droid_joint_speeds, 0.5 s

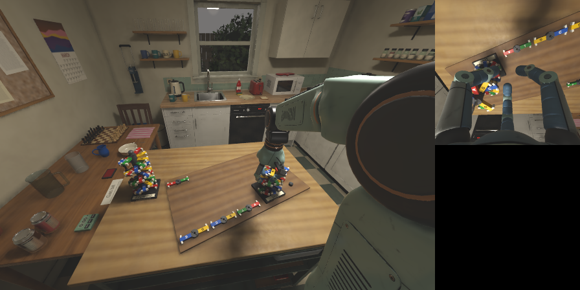R joints 27 -1 114 2 61 -66, 335 -169 1142, 1 -2 -100, 78 62 -1, 34, tips 0 -25 146, 22 13 147, -21 12 147. Torso joints 303. Base. Head -25 35. Camera 49 173 1573, 75 -35 -57, -42 -91 0

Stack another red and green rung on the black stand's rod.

[-0.56, 0.33, -0.46, -0.07, 0.11, 0.02, 0.76, 0.000, 0.000, 0.000, 0.000, 0.000, 0.000, 0.000, 0.000, 0.000, 0.000, 0.000, 0.000, 0.000, 0.00, 0.00]
